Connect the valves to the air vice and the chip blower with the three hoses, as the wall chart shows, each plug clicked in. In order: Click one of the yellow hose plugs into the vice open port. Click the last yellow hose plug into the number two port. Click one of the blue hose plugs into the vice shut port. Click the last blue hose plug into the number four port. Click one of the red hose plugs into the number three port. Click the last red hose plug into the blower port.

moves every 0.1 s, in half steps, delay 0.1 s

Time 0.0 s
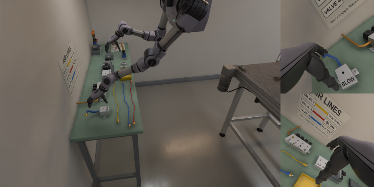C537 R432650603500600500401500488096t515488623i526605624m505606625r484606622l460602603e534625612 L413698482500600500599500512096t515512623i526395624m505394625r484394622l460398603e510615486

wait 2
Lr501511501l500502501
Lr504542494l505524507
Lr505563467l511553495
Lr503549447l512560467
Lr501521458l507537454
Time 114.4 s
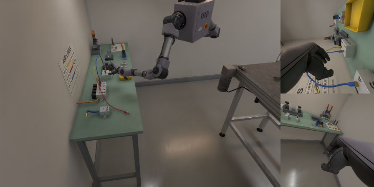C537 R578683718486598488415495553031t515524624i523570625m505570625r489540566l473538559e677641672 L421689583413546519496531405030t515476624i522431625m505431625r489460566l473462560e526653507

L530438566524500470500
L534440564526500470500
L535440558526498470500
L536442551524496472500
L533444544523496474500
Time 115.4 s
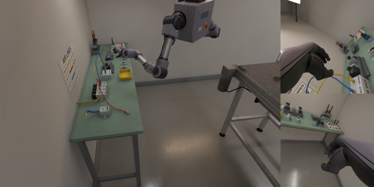C537 R578683717486598486415495553031t515524624i523570625m505570625r489540566l473538559e677641672 L437662609439569538523562425030t515476624i522431625m505431625r489460566l473462560e526658515

L500500500
hold
hold
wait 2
L500500502
hold
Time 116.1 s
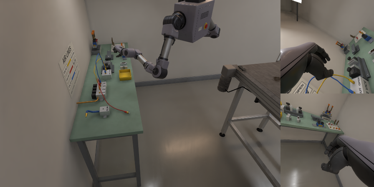C537 R578683717486598486415495553031t515524624i523570625m505570625r489540566l473538559e677641672 L437661610439569539524562426030t515476624i522431625m505431625r489460566l473462560e526658516

hold
hold
hold
B500502504
B501504510
B501507517
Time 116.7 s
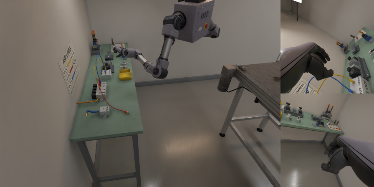C537 R577683717486598486415495552031t515524624i523570625m505570625r489540566l473538559e677641672 L437661609439569539524562426030t515476624i522431625m505431625r489460566l473462560e526658516

B502510524
B502513531
B502516538
B502519544
B503522549
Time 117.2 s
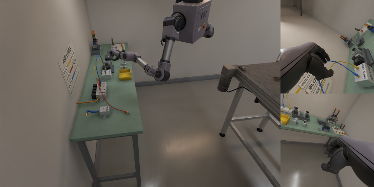C537 R558683710488598485410495543031t515524624i523570625m505570625r489540566l473538559e664641676 L430661587435569532532563429030t515476624i522431625m505431625r489460566l473462560e529658506

B503524554
L498500500 B503525560
B503527565
B503529569
B504531573
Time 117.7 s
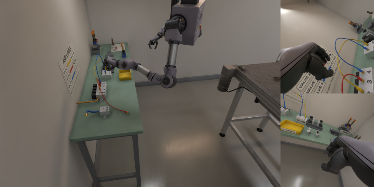C537 R522683690491598483403495522031t515524624i523570625m505570625r489540566l473538559e635641680 L424661542430569517547563438030t515476624i522431625m505431625r489460566l473462560e538658485

B504533577
B503534580
R502500500500500498500 B503536584
B503537587
B504537588
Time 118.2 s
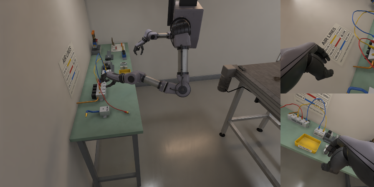C537 R484683652498598481400496493031t515524624i523570625m505570625r489540566l473538559e595641675 L432661483428569496563562454030t515476624i522431625m505431625r489460566l473462560e557658461

R500500500 B504537588
B504538588
B503537585
B503536584
B503535584
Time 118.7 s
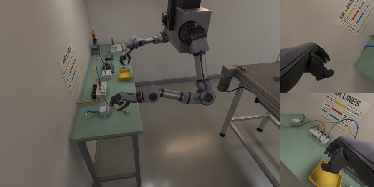C537 R455683600504598481408496462031t515524624i523570625m505570625r489540566l473538559e553641656 L460661423433569474574563476030t515476624i522431625m505431625r489460566l473462560e585658441

B504535583
B504534579
B504533576
B503531573
B503529569
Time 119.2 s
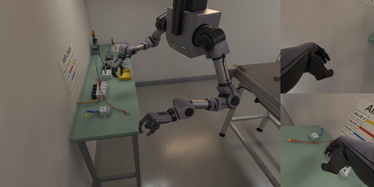C537 R445683546509598483423496437031t515524624i523570625m505570625r489540566l473538559e522641628 L500661378443569456578563498030t515476624i522431625m505431625r489460566l473462560e616658432

B503527564
B503525558
R500500500498500500500 B503522551
B503519546
B502517541
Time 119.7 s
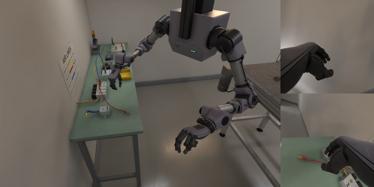C537 R448683506512598485438496422031t515524624i523570625m505570625r489540566l473538559e505641602 L538661354454569444577563515030t515476624i522431625m505431625r489460566l473462560e640658432

B502514534
B502511527
B501508519
B501505512
hold
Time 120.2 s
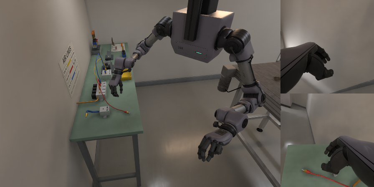C537 R452683488514598486446496416031t515524624i523570625m505570625r489540566l473538559e498641587 L558661346460569440575563523030t515476624i522431625m505431625r489460566l473462560e652658434

hold
hold
hold
hold
hold
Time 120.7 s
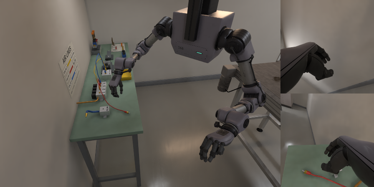C537 R452684487514598486447496416031t515524624i523570625m505570625r489540566l473538559e498641586 L558661345461569440575562523030t515476624i522431625m505431625r489460566l473462560e653658434

hold
R502514502500498500500
R506530501
R510552503500496498500
R511570504500492498500
R511586506500490498500
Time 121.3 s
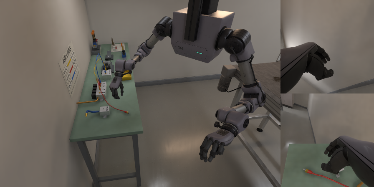C537 R454689487515598486448496415031t515524624i523570625m505570625r489540566l473538559e502645584 L558661345461569440575562523030t515476624i522431625m505431625r489460566l473462560e653658434

R511590506500492500500
R510590503500492502500
R508580501500492502500
R504562501500494502500
R500540502500496502500
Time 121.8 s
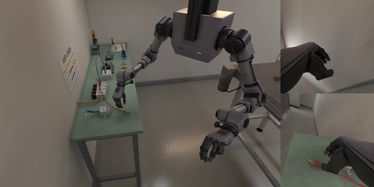C537 R456712488516598487455496411031t515524624i523570625m505570625r489540566l473538559e514656575 L558661345461569440575562523030t515476624i522431625m505431625r489460566l473462560e653658434

R500520502
hold
hold
hold
R504506497
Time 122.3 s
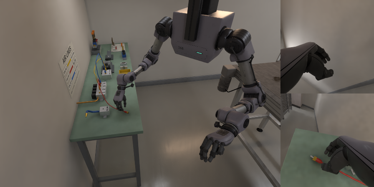C537 R457717489516598488457495410031t515524624i523570625m505570625r489540566l473538559e515657573 L558661345461569440575562523030t515476624i522431625m505431625r489460566l473462560e653658434

R509512495500502500500
R515522492
R519528491502504500500
R515528494
R510526497
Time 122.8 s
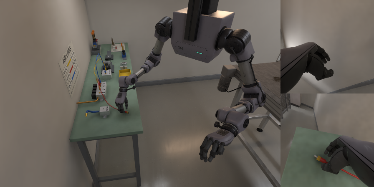C537 R460722487516598488455496411031t515524624i523570625m505570625r489540566l473538559e520660570 L558661345461569440575562523030t515476624i522431625m505431625r489460566l473462560e653658434

R502520500
R500514500
hold
R500506502500500500500t501503500i500499500m500499500
Rt501509498i500496499m500496499r500500498l500500498
Rt501515497i499493499m500494498r500500497
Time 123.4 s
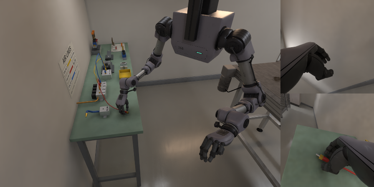C537 R460725487515598488455496411031t515523624i522569625m505569625r489540566l473538559e522662567 L558661345461569440575562523030t515476624i522431625m505431625r489460566l473462560e653658434

R502506500t501517496i499493499m500493498l500500497
Rt501514496i499493498m500492498r500500497
R502500502t501510497i500494498m500493499r500500497l500500498
Rt501509497i499493498m500493499l500500498
Rt500507498i500494499m500495499r500500497l500500498
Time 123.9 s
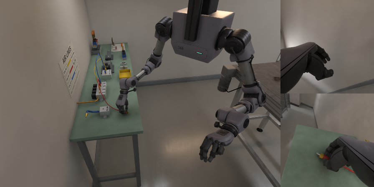C537 R460726487515598488455496411009t516538621i522562624m505562623r489541561l473538556e522662567 L558661345461569440575562523030t515476624i522431625m505431625r489460566l473462560e653658434

Rt500506498i500495499m500496499l500501498
Rt501509498i500495499m500496499r500501497l500501498
Rt501507498i500496499l500501498
Rt501509497i500495498r500501498l500501498
R500504500t501511496i500494498m500494498r500501499
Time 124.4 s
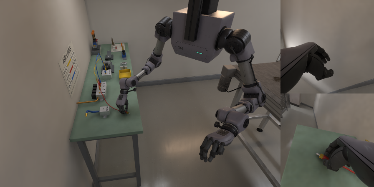C537 R460726487515598488455496411009t516538622i522562624m505561624r488541557l473539552e522662567 L558661345461569440575562523030t515476624i522431625m505431625r489460566l473462560e653658434

Rt501512495i499493498r500501499l500501499
Rt501513495i499492498m500492497
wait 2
Rt501514495i499492498
R502502502
R502494502
R500484502
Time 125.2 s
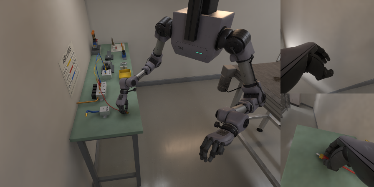C537 R460725487515598488455496411007t516538622i522561625m505560624r488543556l472540551e522662567 L558661345461569440575562523030t515476624i522431625m505431625r489460566l473462560e653658434

R500466500498500502500t501512496m500493498
R500452500499500504500t501509497i500494498m500494498
R502448500498498512500m500494498
R502450502495498521500
R505454503494498529500t501511497
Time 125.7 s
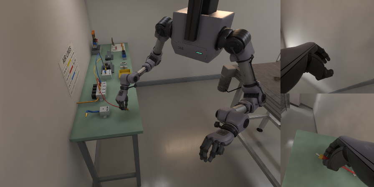C537 R460715487509599486456492411008t516537623i522560625m505560624r488543556l472540551e522659572 L558661345461569440575563523030t515476624i522431625m505431625r489460566l473462560e653658434

R505458505493498535500t501512496m500494498
R503460504494498539500
R499462506494498539500t501514495i499493498m500493497
R493464507496496539500t502516494i499492498m500492497
R487466510498496539500t502517493m500491496
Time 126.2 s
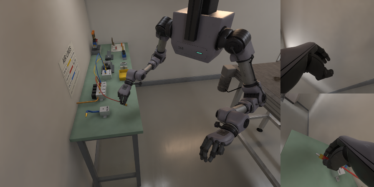C537 R460705488480596481462475411008t516537623i522560625m505560625r488543556l472540551e532657578 L558661345461569440575562523030t515476624i522431625m505431625r489460566l473462560e653658434

R483468509500496540500i499490497m500490496
R481476509504496538500
R475482510505494538500
R473486510507492537500t501514495i499492498m500492497
R471490508509490537500t501511496i500494498m500493497
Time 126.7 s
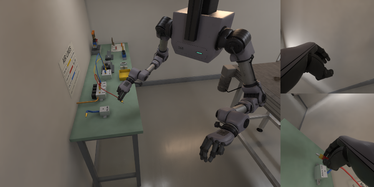C537 R454697490450584480477465409007t516538623i522560625m505559625r488543556l472540551e537655580 L558661345461569440575562523030t515476624i522431625m505431625r489460566l473462560e653658434

R471494506511490535500
R468498505511488535500
R468502505513486534500
R468504503515486534500
R468504503515486532500
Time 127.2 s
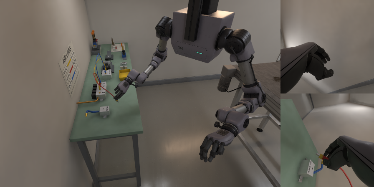C537 R444695492425563480501471404007t516537623i522560625m505559625r488543556l472540551e535655581 L558661345461569440575562523030t515476624i522431625m505431625r489460566l473462560e653658434

R470506500515486530500
R472506502514488528500
R474508500514486528500
R469510498515484530500
R467514497515486530500
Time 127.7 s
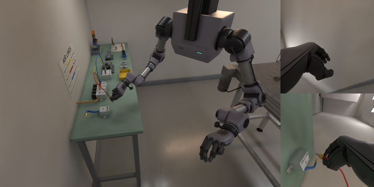C537 R436696492413544477519486403007t516537623i522560625m505559625r488543556l472540551e530656579 L558661345461569440575562523030t515476624i522431625m505431625r489460566l473462560e653658434

R465512493513488532500
R465514493508490529500
R460514492504494526500
R460512490501496518500
R462510489t501513496
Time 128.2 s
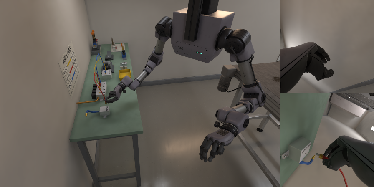C537 R425699490407522471529500404007t516537623i522560625m505559625r488543556l472540551e524659573 L558661345461569440575562523030t515476624i522431625m505431625r489460566l473462560e653658434

R468508490501500504500t500512496
R477506493
R489504496
R496500499
hold
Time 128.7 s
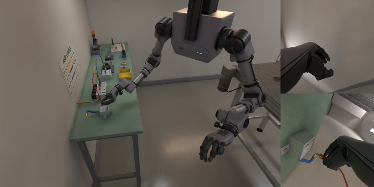C537 R419700488406519471530501405007t516537623i522560625m505559625r488543556l472540551e519661567 L558661345461569440575562523030t515476624i522431625m505431625r489460566l473462560e653658434

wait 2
R500506500
R500514500
R500524500498500502500
R500528500
R500526500498500502500
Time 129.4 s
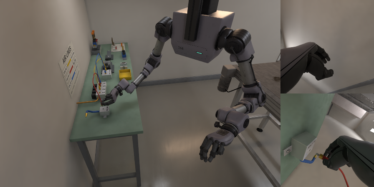C537 R419702488406519471530501405007t516537623i522560625m505559625r488543556l472540551e520662565 L558661345461569440575562523030t515476624i522431625m505431625r489460566l473462560e653658434

R500520500
R500516500
R500512500
R500510500
R500508500
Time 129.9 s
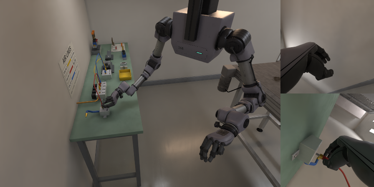C537 R419708488406517471530500404007t516537623i522560625m505559625r488543556l472540551e520664562 L558661345461569440575562523030t515476624i522431625m505431625r489460566l473462560e653658434

R500506500
R500506502t501512496i500495499
hold
Rt502514495i500494498m500491496
Rt502516493i500493497m500490495
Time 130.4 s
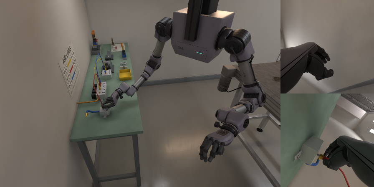C537 R419709488406517471530500405007t515537623i522560626m505559625r488543556l472540551e520664561 L558661345461569440575562523030t515476624i522431625m505431625r489460566l473462560e653658434

Rt503518492i499492497
Rm500489495
R500504500
R500508502
R502510502502500498500
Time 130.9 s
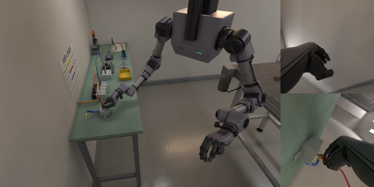C537 R419709488406517471530500405007t516538623i522560625m505559625r488543556l472540551e520664561 L558661345461569440575562523030t515476624i522431625m505431625r489460566l473462560e653658434

R503512504
R503514504
hold
hold
hold
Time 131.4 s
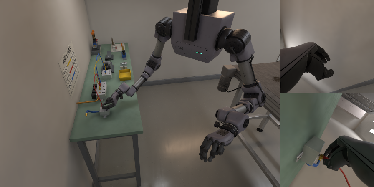C537 R419710488406517470530500405007t515538623i522560625m505559625r488543556l472540551e519664560 L558661345461569440575562523030t515476624i522431625m505431625r489460566l473462560e653658434

R503508504t503522491i499490497m500487494
R503508506t505534481i499483493m500481489
R503512510502502498500t506537479i498481493m500479488
R504516512t506536479i498478490m500480489
R504520512503502495500m500479489
R506524513t506536479i498477490
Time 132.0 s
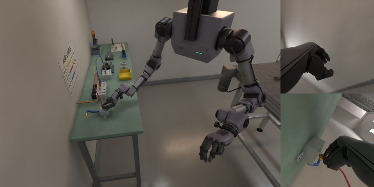C537 R419711489406517471530500405005t515540622i522560625m505559625r488543556l472540551e520664561 L558661345461569440575563523030t515476624i522431625m505431625r489460566l473462560e653658434

R506526515
R506528515
R504526514505502495500t505532482i498479491m500480490
R500518512
R499512508504502497500
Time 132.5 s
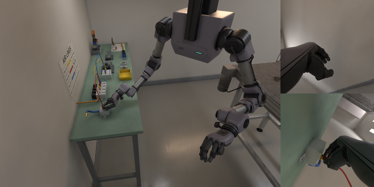C537 R420712489406518471530500405005t515540622i522560626m505560625r488543556l472540551e520664560 L558661345461569440575563523030t515476624i522431625m505431625r489460566l473462560e653658434

R497506505502502500500
R496500499500500502500
R493494497t505531483
R493494497t504527487i498481493m500482492r500500501l500500501
Rt503522490i499484494m500485493
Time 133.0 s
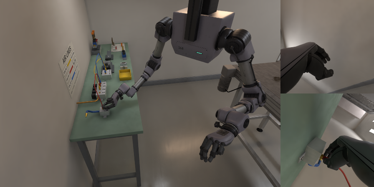C537 R419712489406517471530500405005t515540622i522560626m505559625r488543556l472540551e519664560 L558661345461569440575562523030t515476624i522431625m505431625r489460566l473462560e653658434

Rt502518493i499487495m500487494r500499502l500499502
Rt501513496i499489497m500490496r500499502l500499502
Rt500510497i499491498m500492497r500499502l500499502
Rt500504498i500497498m500498498r500499503l500499502
Rt499490500i501508499m500509499r500499505l500499504
Rt499480501i502516500m500517500r500499506l500499505
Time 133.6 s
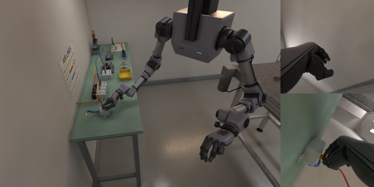C537 R419712489406518471530500405007t516538624i522560626m505559626r488541559l473539554e519664560 L558661345461569440575562523030t515476624i522431625m505431625r489460566l473462560e653658434

Rt499479501i502516500m500517500r500499505l500499504
Rt500487501i501510500m500510500r500500503
Ri500503500m500503500l500500501
Rt500499500
hold
hold
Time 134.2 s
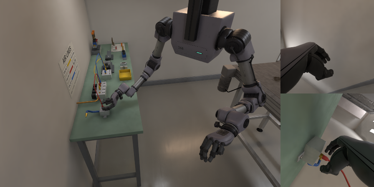C537 R419711488406517471530500405045t515517624i523577626m505577625r489540566l473538559e519664560 L558661345461569440575562523030t515476624i522431625m505431625r489460566l473462560e653658434

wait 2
R502500500
R506500501
R513500504
R523498507
R536496511
R546490513
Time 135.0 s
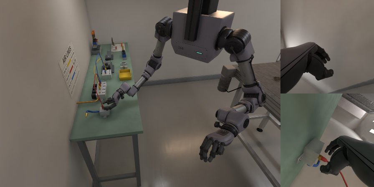C537 R421711489406517471530500405045t515517624i523577626m505577625r489540566l473538559e521664562 L558661345461569440575562523030t515476624i522431625m505431625r489460566l473462560e653658434

R555480518
R559466518
R561454519
R557450516
R549452515
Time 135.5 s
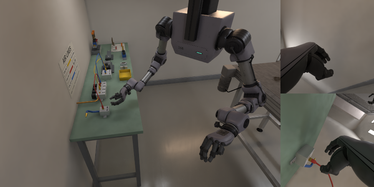C537 R436704494406518471530500405045t515517624i523577626m505577625r489540566l473538559e533660573 L558661345461569440575562523030t515476624i522431625m505431625r489460566l473462560e653658434

R536460511
R523476507
R510486503
R504496501
hold
